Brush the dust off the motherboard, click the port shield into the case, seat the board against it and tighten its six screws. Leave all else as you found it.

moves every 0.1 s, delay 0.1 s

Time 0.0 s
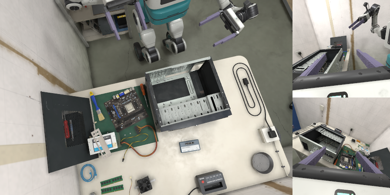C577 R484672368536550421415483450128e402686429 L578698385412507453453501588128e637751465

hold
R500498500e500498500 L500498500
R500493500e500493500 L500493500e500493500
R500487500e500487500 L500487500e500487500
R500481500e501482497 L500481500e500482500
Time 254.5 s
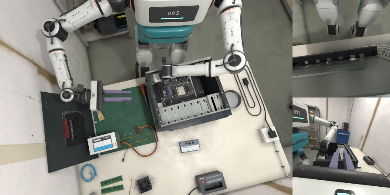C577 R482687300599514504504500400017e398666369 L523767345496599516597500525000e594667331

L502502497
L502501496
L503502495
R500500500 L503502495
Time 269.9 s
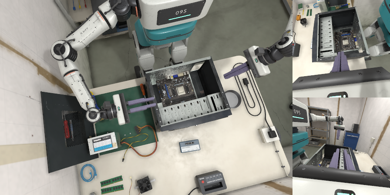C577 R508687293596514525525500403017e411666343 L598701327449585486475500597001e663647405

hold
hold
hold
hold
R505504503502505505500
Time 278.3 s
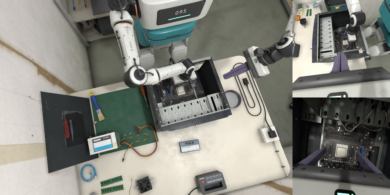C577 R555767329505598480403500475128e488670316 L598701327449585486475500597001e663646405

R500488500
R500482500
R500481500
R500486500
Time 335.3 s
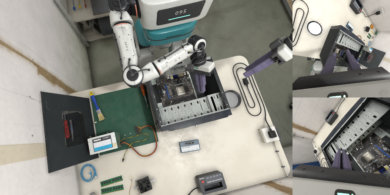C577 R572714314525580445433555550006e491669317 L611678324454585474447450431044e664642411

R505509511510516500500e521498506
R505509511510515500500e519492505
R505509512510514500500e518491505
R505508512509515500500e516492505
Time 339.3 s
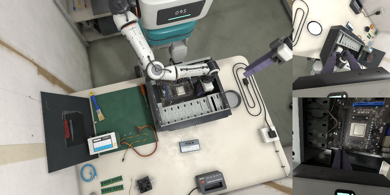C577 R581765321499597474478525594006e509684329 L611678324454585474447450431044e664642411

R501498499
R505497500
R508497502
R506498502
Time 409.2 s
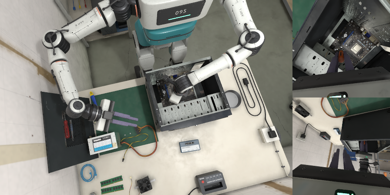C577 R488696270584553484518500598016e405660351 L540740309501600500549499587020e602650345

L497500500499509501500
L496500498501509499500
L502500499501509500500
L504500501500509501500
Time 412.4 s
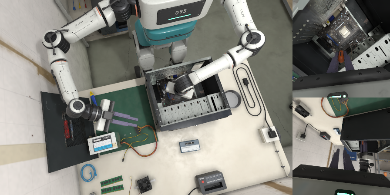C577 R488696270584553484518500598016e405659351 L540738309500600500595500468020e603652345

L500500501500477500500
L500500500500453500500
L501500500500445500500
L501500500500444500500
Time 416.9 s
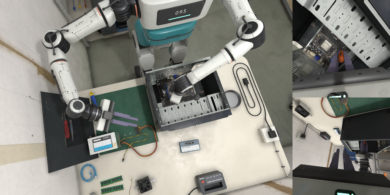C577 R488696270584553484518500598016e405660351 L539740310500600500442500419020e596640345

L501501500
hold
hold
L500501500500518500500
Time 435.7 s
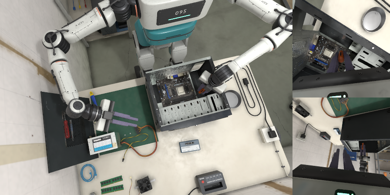C577 R488696270583553485518500598016e405660351 L579738319495600499584504445020e639646363

L500500500503444501500
L500500500503442501500
L501500500503442501500e499495500
L501500500503443501500
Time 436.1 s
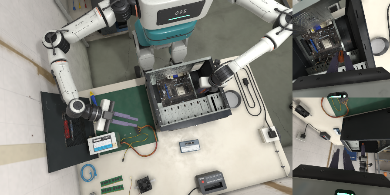C577 R488696270583553484518500598016e405660351 L579738319495600499596505526020e639645363

L500499500503443501500
L500500500503442500500e499495500
L500500500503442500500
L500500500503443501500e498493500
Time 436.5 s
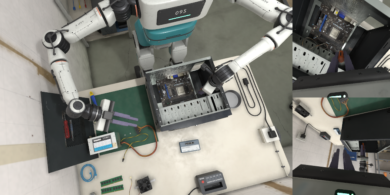C577 R488696270584553484518500598016e405660351 L579738319495600499542503591020e638643363

L500500501502443501500
L500499501502442500500
L500499500503442501500
L500500500503443501500e497494499
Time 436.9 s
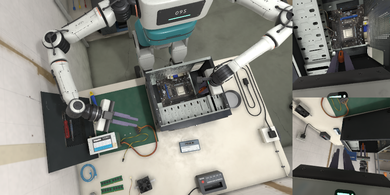C577 R488696270584553484518500598016e405660351 L579738320495600499447499585020e637641363

L500500501503443501500
L499500500503442501500
L500500500503442501500e496493499
L500500500503443500500
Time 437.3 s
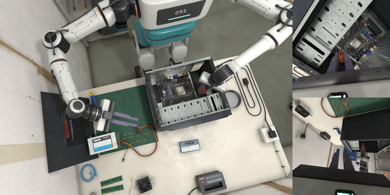C577 R488696270584553484518500598016e405659351 L579738320495600499403495524020e636638362

L499500500503443500500
L499500500503442501500
L500499500503442501500e495490500
L500500500503443500500
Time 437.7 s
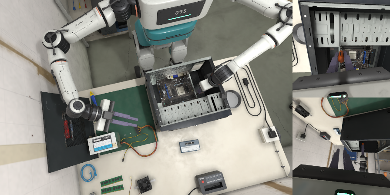C577 R488696270584553485518500598016e405660351 L579738320495600499420495441020e634635362

L499499500503443500500e496495499
L500500500503442501500e501502500
L501500499503442501500
L500501499503447501500
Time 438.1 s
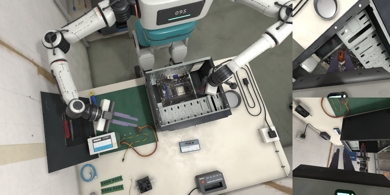C577 R488696270584553484518500598016e405660351 L579738320495600499494499400020e633633362

L499501500502467500500
hold
L500500500500498500500
hold
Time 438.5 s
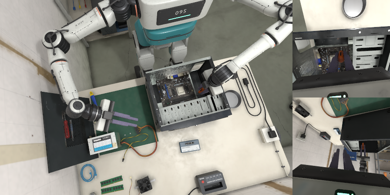C577 R488696270584553484518500598016e405660351 L579739320495600499534501406020e632632361

hold
L500501500499525500500
L500503500497549499500
L501503500497557499500
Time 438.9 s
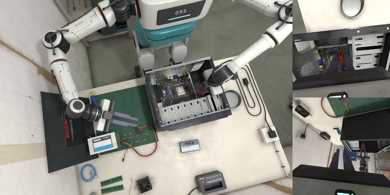C577 R488696270584553484518500598016e405660351 L579739320495600499509500400020e633634361

L501502500497558499500
L501502500497558499500
L501502501497558500500e503505501
L501502500497558500500
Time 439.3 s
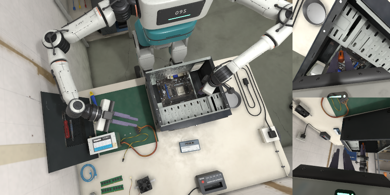C577 R488696270584553484518500598016e405660351 L579739320495600499422496438020e635638362

L501502500496558499500
L501502500496558499500
L501502500497558500500
L501502500497558499500e503505501
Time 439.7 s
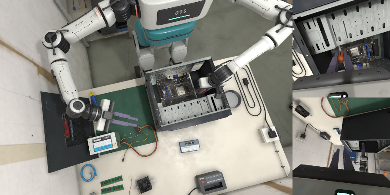C577 R488696270584553484518500598016e405660351 L579739320495600499401495510020e637641362

L500502500497558499500
L500502500497558499500
L501502500497558500500e502503501
L501502500497558500500
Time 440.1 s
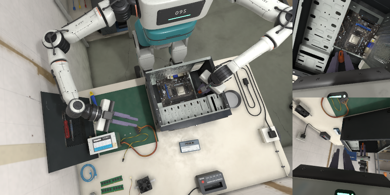C577 R488696270584553484518500598016e405660351 L579739320495600499445499583020e638642363

L500502500497558499500
L500502499497558499500
L500502499497558499500
L500502500497557499500e501503500
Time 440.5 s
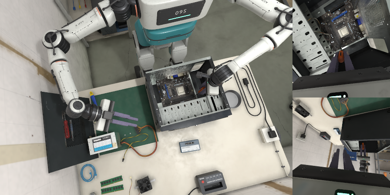C577 R488696270584553484518500598016e405660351 L579739319495600499529503596020e639645363

L500502500497557499500
L500502500497558499500
L500502500497558499500
L500502500497558499500e500502500
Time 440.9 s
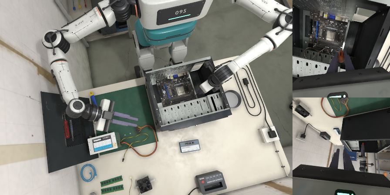C577 R488696270584553484518500598016e405659351 L579739319495600498592505538020e639647363

L500502500497558499500
L500502500497558499500
L500502500498554499500
L500502500498534500500
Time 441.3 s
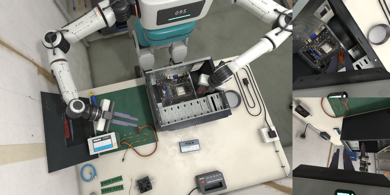C577 R488696270584553484518500598016e405660351 L579739319495600499589504454020e639648363

L501502500499512500500
hold
L500502500
L500501500
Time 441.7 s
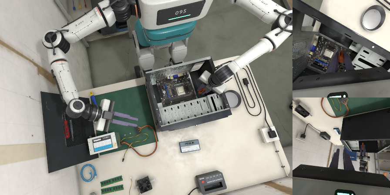C577 R488696270584553484518500598016e405660351 L579739319495600499577503437020e640648363

L500499500500499500500
L500497500500494500500e499494500
L500497500501474500500
L500499500503453500500
L501500500503444501500
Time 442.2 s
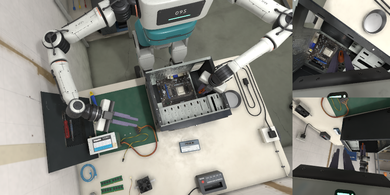C577 R488696270584553484518500598016e405660351 L579738319495600499592504460020e639647363

L501500500503442501500e499495500
L500500500503442501500
L500499500503442501500
L501500500503442501500
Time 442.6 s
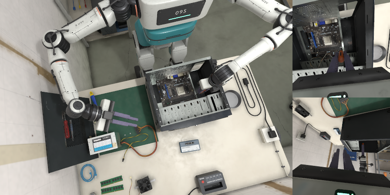C577 R488696270584553484518500598016e405659351 L579738319495600499589505545020e639645363

L501500500503443501500e497494499
L500500500503443501500
L500499500503442501500
L500500501503442501500
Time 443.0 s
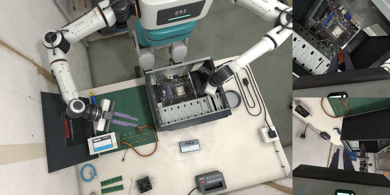C577 R488696270584553485518500598016e405660351 L579738319495600499522502598020e638643363

L500500501503442500500
L500500501503442500500e497493499
L500500500503442501500
L499500500503443501500
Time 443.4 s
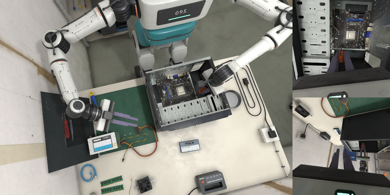C577 R488696270584553484518500598016e405660351 L579738320495600499438498579020e637641363

L500500500503443500500e497494499
L500500500503442500500
L499499500503442501500e496492499
L499499500503442501500
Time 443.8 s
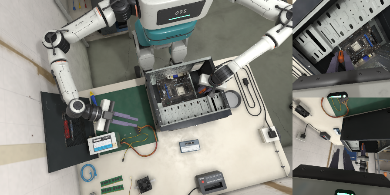C577 R488696270584553484518500598016e405659351 L579738320495600499400495503020e636639362

L500500500503442500500
L500500500503442500500
L500500500503442500500e495491499
L500500500503443501500
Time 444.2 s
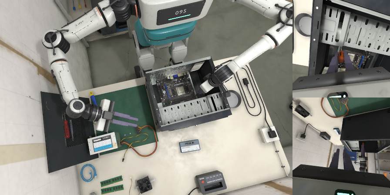C577 R488696270584553484518500598016e405659351 L579738320495600499434496425020e634636362

L499500499503443501500
L500500500503442500500
L500501500503446500500e491489498
L500501500502467500500
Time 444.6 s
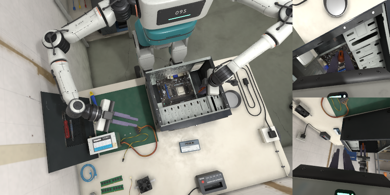C577 R488696270584553484518500598016e405659351 L579739320495600499515500401020e632632361

L500500500501488500500
L500500500500498500500
hold
L500500500499504500500
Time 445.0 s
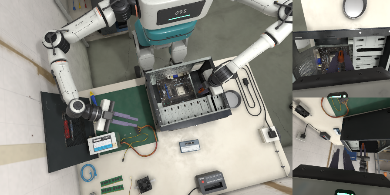C577 R488696270584553485518500598016e405660351 L579739320495600499535501406020e631631361

L500501500499525500500
L500502500498547500500
L500503500497556500500
L500502500497557500500
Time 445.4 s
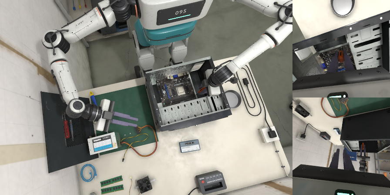C577 R488696270584553484518500598016e405659351 L579739320495600499477498403020e633635361

L500502500497557500500
L500502500496558500500e504506501
L500502501496558500500
L500502500497558500500
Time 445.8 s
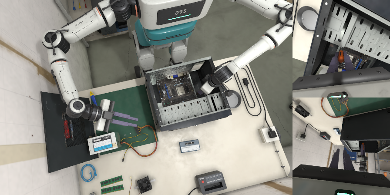C577 R488696270584553484518500598016e405659351 L579739320495600499416495446020e635638362

L500502500497558500500
L500502500497558500500
L500502500497558500500e501504500
L501502500497558500500
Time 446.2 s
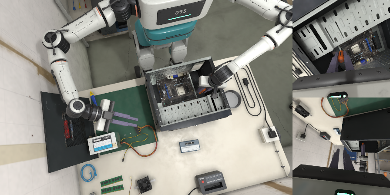C577 R488696270584553484518500598016e405660351 L579739320495600499405496531020e636640362

L500502500497558500500
L500502500497558499500
L500502500497558499500
L501502500497558500500e502504501
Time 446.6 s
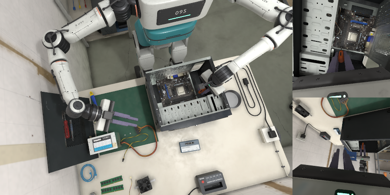C577 R488696270584553484518500598016e405660351 L579739319495600499464499593020e638643362

L501502500497558500500
L500502500497558499500
L500502500497558499500
L500502500497558499500e499501499
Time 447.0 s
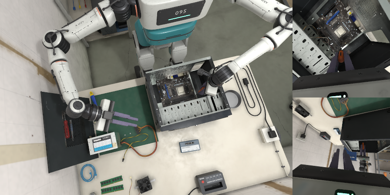C577 R488696270584553484518500598016e405660351 L579739319495600499558504581020e639645363

L500502500497557499500
L500502500497558499500
L500502500497558499500
L500502500497558499500
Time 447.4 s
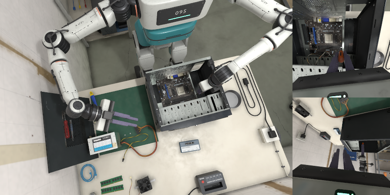C577 R488696270584553484518500598016e405660351 L579739319495600499598505518020e639647363

L500502500497558499500e501503500
L500502500497554499500
L500502500498533500500
L500502500499511500500
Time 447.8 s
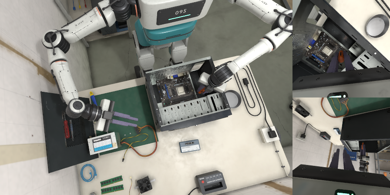C577 R488696270584553484518500598016e405659351 L579739319495600499581504441020e639648363

hold
hold
L500499500
L500497500500494500500
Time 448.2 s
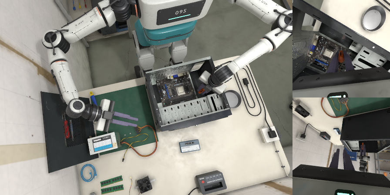C577 R488696270584553484518500598016e405659351 L579739319495600499578503438020e639648363

L501497500501474500500e500494501
L501499500502453500500
L500500500503444501500
L500500500503443501500e498496499
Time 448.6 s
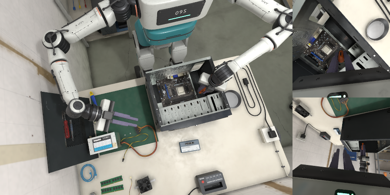C577 R488696270584553484518500598016e405660351 L579738319495600498598504482020e639646363

L500500500503442501500
L500499500503442501500
L500500500503442501500e499496500
L501500500503443501500
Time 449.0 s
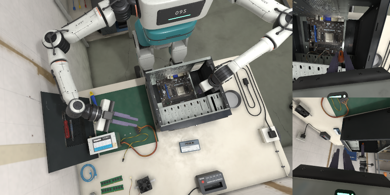C577 R488696270584553484518500598016e405660351 L579738319495600499576505564020e638644363

L500500500503443501500
L500500500503442501500e497494499
L500500500503442500500
L500499501503443500500
